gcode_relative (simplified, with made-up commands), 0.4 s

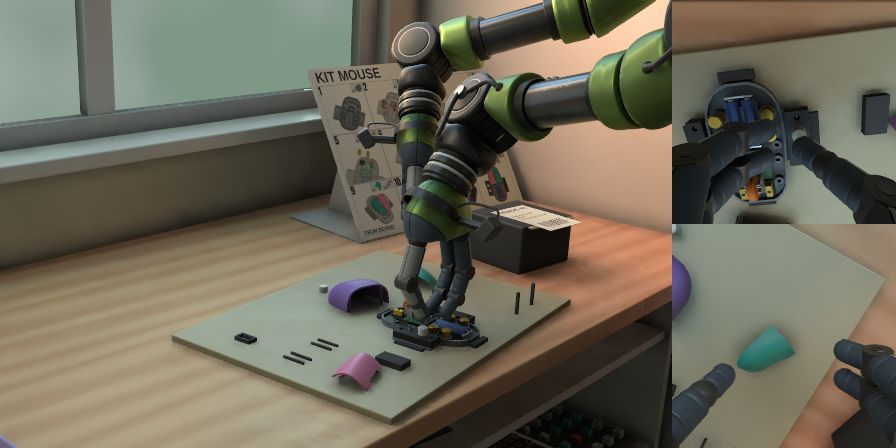R 531 -1 92, 0 0 -100, 52 -86 0, 71, tips 0 -44 146, 12 43 146, -12 43 147. L 384 183 55, 1 0 -100, 20 98 0, 11, tips 0 15 146, 12 -14 147, -12 -13 147. Base. Camera -137 1069 457, 58 -77 -29, -79 -61 3

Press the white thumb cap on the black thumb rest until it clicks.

T1 G91 G1 X0.0 Y0.0 Z0.0 A0.0 B0.0 C0.0 S71.1
T2 G91 G1 X-0.5 Y-0.2 Z-1.1 A0.0 B0.0 C0.2 S11.2
